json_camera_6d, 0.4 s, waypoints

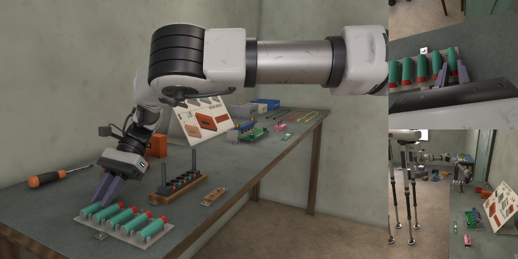R -208 160 664, -39 81 -43, -85 -13 52, 20. Base. Camera 323, -1 -98 -22
{"arm": {"position": [-0.208, 0.160, 0.664], "rotation": [-0.365, -0.568, -0.738, -0.846, -0.129, 0.518], "gripper": 0.020}, "base": [0.000, 0.000, 0.000]}

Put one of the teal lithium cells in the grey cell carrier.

{"arm": {"position": [-0.208, 0.137, 0.659], "rotation": [-0.361, -0.573, -0.736, -0.846, -0.131, 0.517], "gripper": 0.010}, "base": [0.000, 0.000, 0.000]}
